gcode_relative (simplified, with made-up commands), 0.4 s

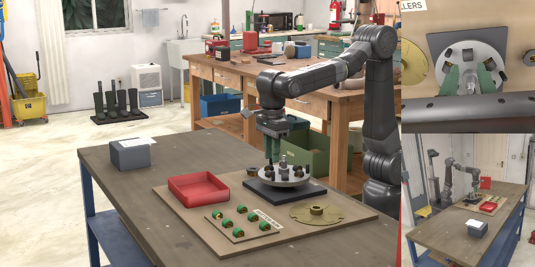R 510 27 1211, 0 0 -100, 9 -100 0, 30. Base. Camera 1196 1336 1705, -32 -91 -27, -94 34 -3

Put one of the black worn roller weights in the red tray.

G91 G1 X6.0 Y0.1 Z-38.2
